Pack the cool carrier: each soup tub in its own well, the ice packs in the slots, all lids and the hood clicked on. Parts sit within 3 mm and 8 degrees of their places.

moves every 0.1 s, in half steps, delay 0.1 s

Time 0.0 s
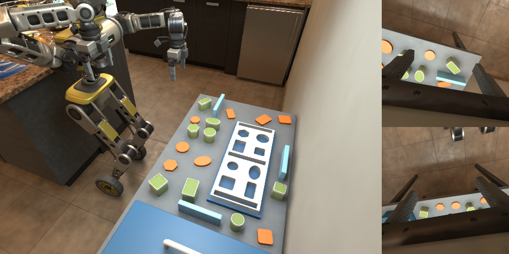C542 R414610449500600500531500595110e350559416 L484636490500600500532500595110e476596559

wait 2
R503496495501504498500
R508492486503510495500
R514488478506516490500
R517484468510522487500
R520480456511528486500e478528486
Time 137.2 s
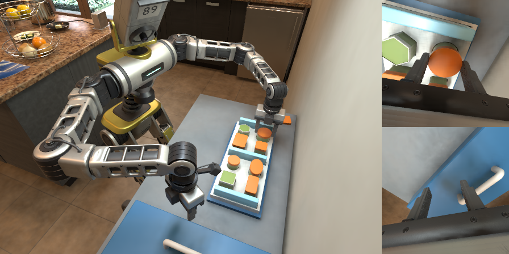C542 R495652331500600500558500418055e424603337 L578675431500600500593500464059e559616500

L500520500500500500500
hold
hold
L500510500500500500510
L500502500500500500508
L500496500
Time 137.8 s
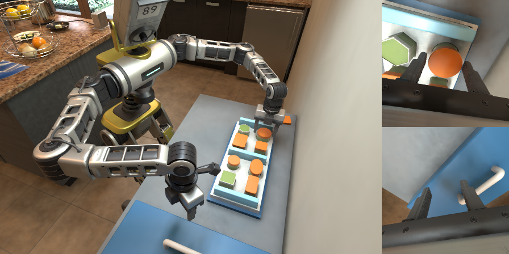C542 R495652331500600500558500418055e423603337 L578676431500600500593500464069e558617501

L500486500
L502476504500496500500
L511466509500486500500
L528472527500462500500
L544488546500440500500e501486529
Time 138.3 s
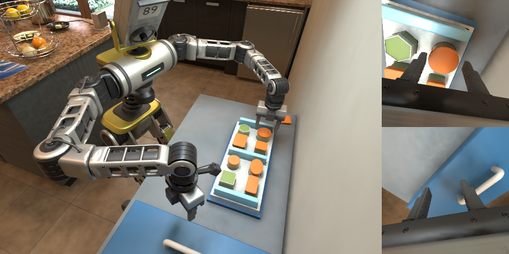C542 R495652331500600500558500418055e423603337 L580670433500600500596500471067e559615501

L554498557500428500500
L556498558500424500507
L556500558500424500500
L556502558500424500500
L556506558500424500500
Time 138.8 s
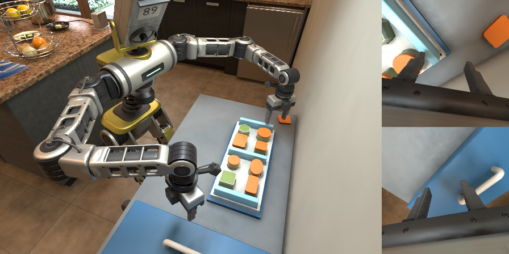C542 R495652331500600500558500418055e423603337 L594669448500600500593500538074e558613510

L556512558500424500500
L558520559500424500500
L556526558501426498500
L553530554501430498500e498506503
L549532549500434500500e500502496
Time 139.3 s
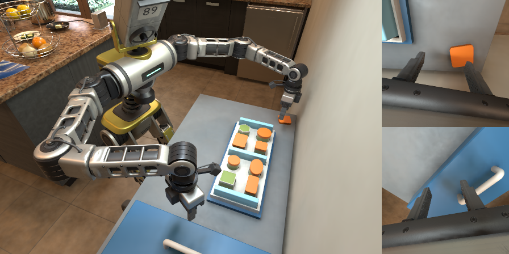C542 R495652331500600500558500418055e423603337 L609674464500600500547500588074e557615514

L535530538500452500500e503506492
L521526523500470500500
L511514509501486498500
L503504502
L500500500
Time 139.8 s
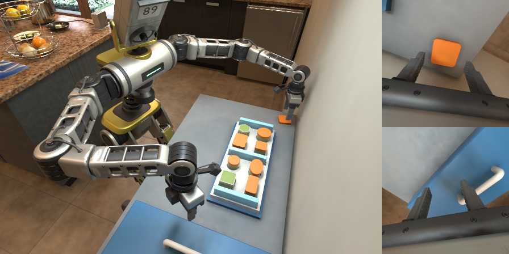C542 R495652331500600500558500418055e423603337 L616680471500600500516500599074e557617513

hold
L500504500
L500522500
L498540499
L498548499500498500500
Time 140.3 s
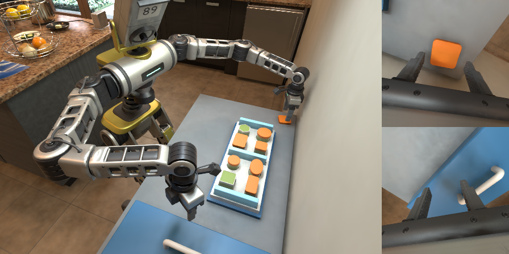C542 R495652331500600500558500418055e423603337 L615683471500600501516499599074e557618512

L500542500
L500526500
L500508500500500500460
L500500500498500499460
L500498500498500499460
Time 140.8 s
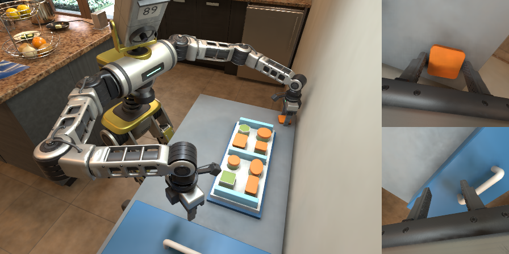C542 R495652331500600500558500418055e423603337 L615690471500600500515500599058e557622511

L500500500500500500490
L500500500500500500490
L500500500500500500490
L500496500
L496480495
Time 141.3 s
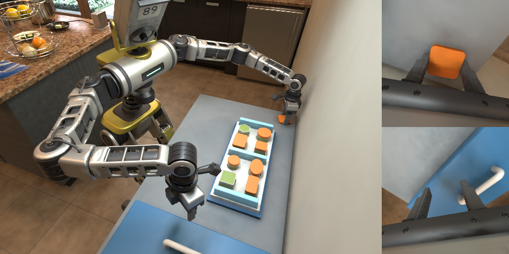C542 R495652331500600500558500418055e423603337 L615690471500600500515500599057e557622511

L488460485500502500500
L470442465
L452434444500504500500
L439432432499506502500
L432438423501506503500e503472488
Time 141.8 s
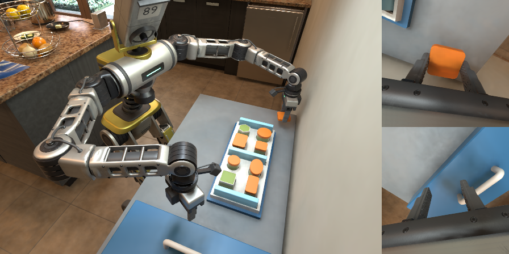C542 R495652331500600500558500418055e423603337 L608677462501600500517500598057e557617514

L427452417502506501500
L424464413500506500500
L423480412499506502500
L422490409499506502500
L420498408500506500500e502496440
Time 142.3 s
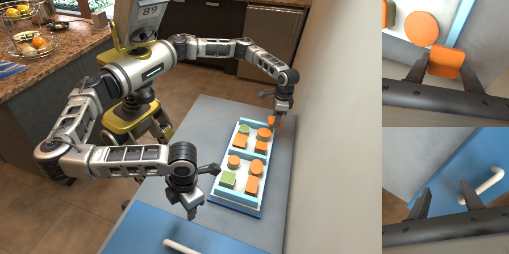C542 R495652331500600500558500418055e424603337 L588667439500600500523500597057e558613506

L420498408500506500500
L419496410499506502500
L419496410499506502500
L422496409500506500500
L422498409500506500500
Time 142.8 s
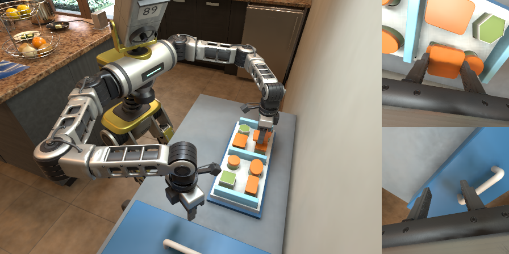C542 R495652331500600500558500418055e424603337 L567666415500600500528500596057e558614488

L420498408500506500500e472498417
L419496410500506500500e465494412
L420494408498506499500e458494413
L422496409498506499500e449496415
L426498414500506500500e441494417
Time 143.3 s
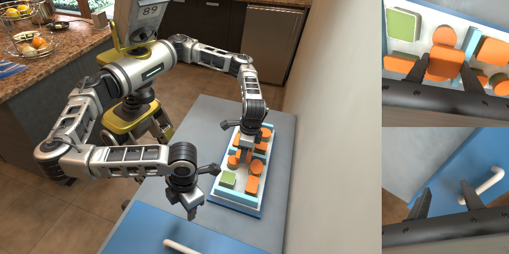C542 R495652331500600500558500418055e424603337 L546665390500600500533500594057e550613464

L432500423499506502500e440498425
L450506443e453502447
L468510464498502499500e467504466
L486508484e485504486
L496504495e496502495
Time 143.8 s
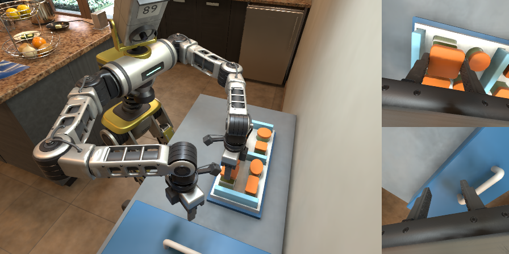C542 R495652331500600500558500418055e423602337 L533667374500600500537500593057e536613447

Le502498501
hold
hold
L500518500
L499536497
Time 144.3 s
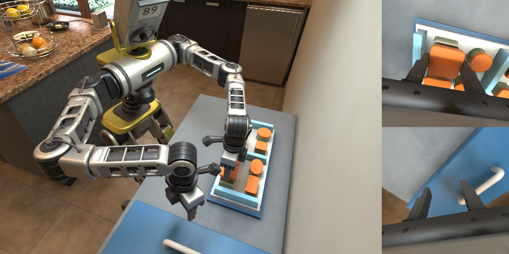C542 R495652331500600500558500418055e423603337 L533667374500600500537500593057e536613446

L499538497
L501526498
L500518500
L500518500
L500518500
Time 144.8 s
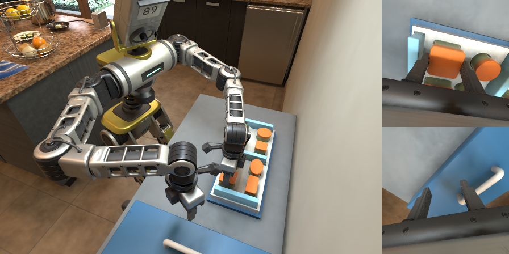C542 R495652331500600500558500418055e423603337 L533675374500600500536500593057e535617446

L500518500
hold
hold
L500508500500500500510
L500502500500500500508
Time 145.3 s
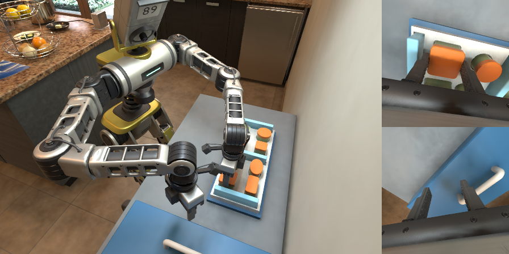C542 R495652331500600500558500418055e424603337 L533675374500600500537500593057e534617446

L500498500
L499488502
L492474505
L478466510500498500500
L443476528500492500500e520488517
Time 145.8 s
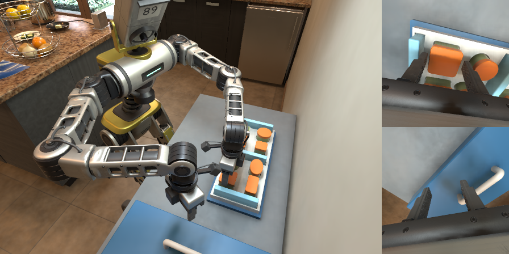C542 R495652331500600500558500418055e423603337 L531672374500600500536500593065e535617446

L406494545500488500500e523500524
L387510557500486500500e516512517
L383518557502486501504e503522507
L383522557501486503500e496524500
L383524557501486503500e486522489
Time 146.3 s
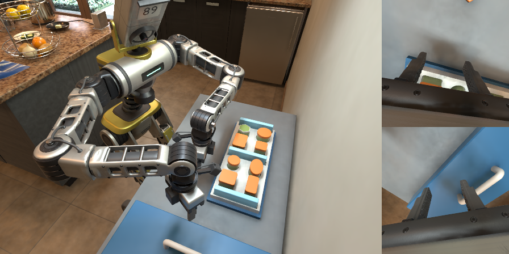C542 R495652331500600500558500418055e423603337 L505672387501600500526500597069e539617450

L388526555502486501500e478520482
L397526549502488501500
L424526535500492500500
L453524523500494500500
L479514511
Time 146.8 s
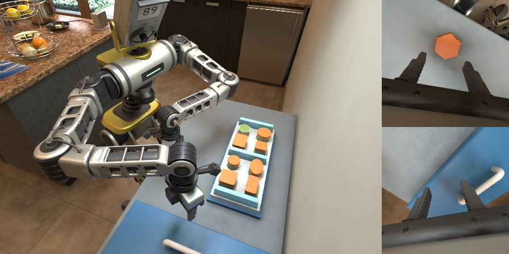C542 R495652331500600500558500418055e423603337 L480679398501600500516500599069e534623447

L493504503
hold
hold
L498522499
L497542498
L497548498500498500500
